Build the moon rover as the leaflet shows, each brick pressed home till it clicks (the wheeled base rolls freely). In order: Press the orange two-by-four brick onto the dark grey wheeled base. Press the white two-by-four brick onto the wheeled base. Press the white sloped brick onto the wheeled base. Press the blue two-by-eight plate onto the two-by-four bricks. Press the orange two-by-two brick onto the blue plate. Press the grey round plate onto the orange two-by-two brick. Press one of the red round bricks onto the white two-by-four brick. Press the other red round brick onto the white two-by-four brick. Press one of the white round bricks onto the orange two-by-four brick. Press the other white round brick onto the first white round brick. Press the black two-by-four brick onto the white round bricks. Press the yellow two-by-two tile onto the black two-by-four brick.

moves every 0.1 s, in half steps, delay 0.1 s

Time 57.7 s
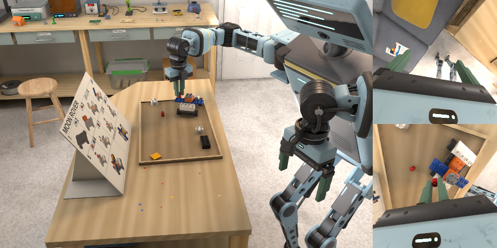C533 R489680583500600501585499553015e543628636 L561641401501600500454500589110e636586387

R504528489
R502520499
hold
hold
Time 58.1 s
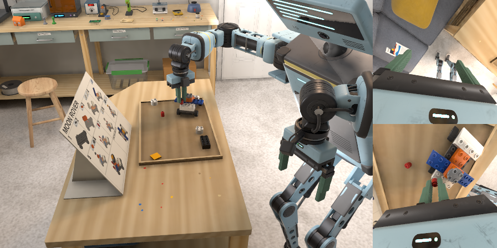C533 R489684581500600500585500553015e543628636 L560641401501600500454500589110e636586387

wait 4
R499504503
R499508503
R499508503
R500506500
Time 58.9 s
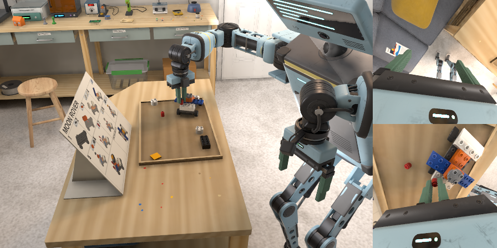C533 R489684582500600500585500553015e543628636 L561641401501600500454500589110e636586387

R500504500
R500504500
hold
hold
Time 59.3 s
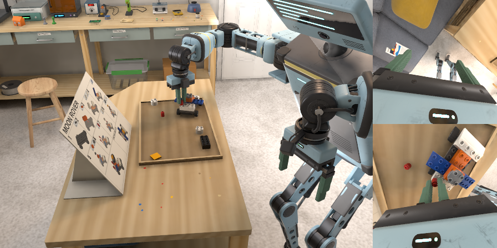C533 R489685582500600500585500553015e543628636 L561641401501600500454500589110e636586387

hold
R500502500
R500498500
hold
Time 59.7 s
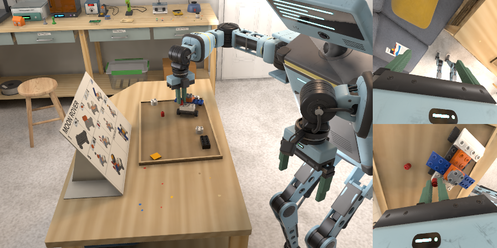C533 R489685582500600500585500553015e543628636 L561641401501600500454500589110e636586387

R501500497
R501502497
R500504500
R500504500
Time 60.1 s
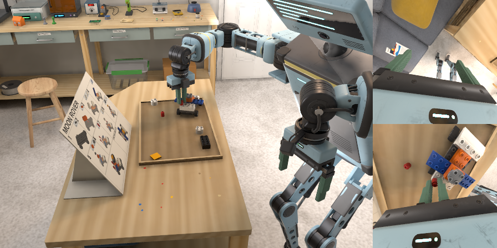C533 R489685581500600500585500553015e543628636 L561641401501600500454500589110e636586387

hold
hold
hold
R500506500
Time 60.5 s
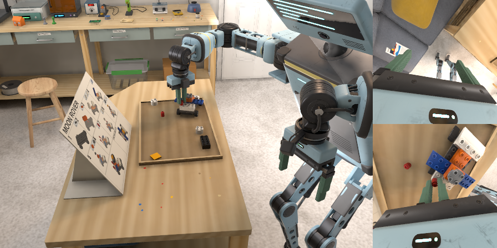C533 R489685581500600500585500553015e543628636 L561641401501600500454500589110e636586387

hold
R499508503
hold
R499506503
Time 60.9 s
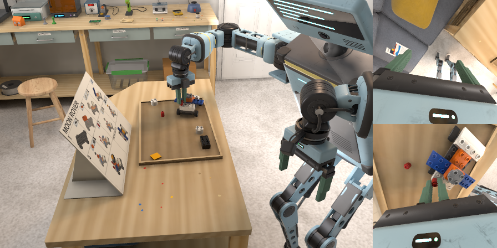C533 R489685581500600500585500553015e543628636 L561641401501600500454500589110e636586387

R500504500
hold
hold
hold
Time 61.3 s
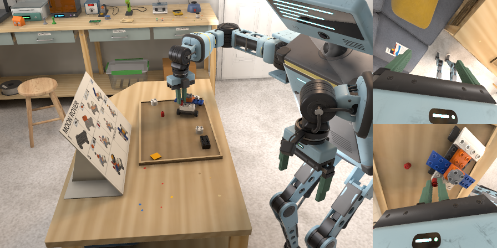C533 R489685581500600500585500553015e543628636 L561641401501600500454500589110e636586387

R499502503
R501498502
R500498500
hold
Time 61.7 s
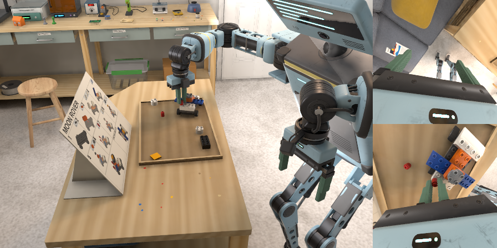C533 R489685581500600500585500553015e543628636 L561641401501600500454500589110e636586387

R500502500
R500506500
hold
hold
hold
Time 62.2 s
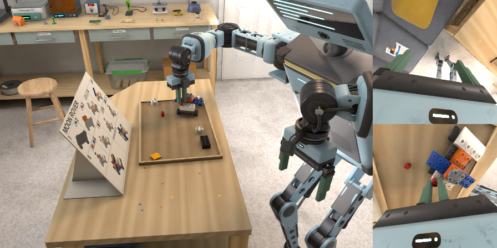C533 R489685581500600500585500553015e543628636 L561641401501600500454500589110e636586387

R498502501
R498498501
R501498502
hold
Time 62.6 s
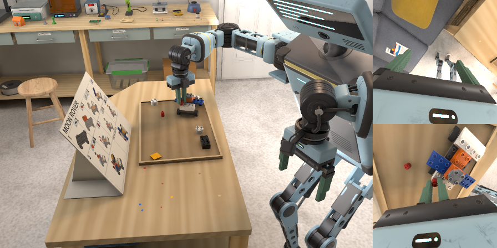C533 R489685581500600500585500553015e543628636 L561641401501600500454500589110e636586387

R501502502
R500506500
hold
hold
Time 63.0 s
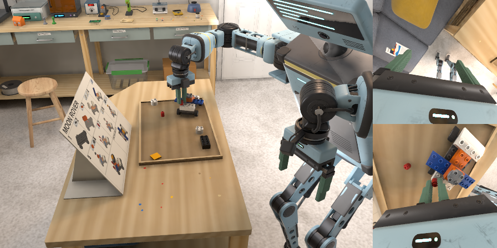C533 R489685582500600500585500553015e543628636 L561641401501600500454500589110e636586387

hold
R500506500
R500510500
R500512500
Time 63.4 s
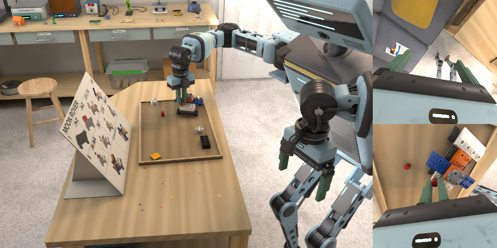C533 R489686582500600500585500553015e543628636 L561641401501600500454500589110e636586387

hold
hold
hold
R499506503
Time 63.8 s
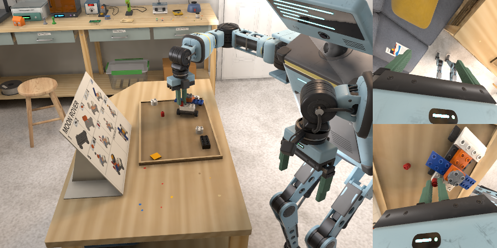C533 R489686581500600500585500553015e543628636 L561641401501600500454500589110e636586387

R499504503
hold
hold
hold
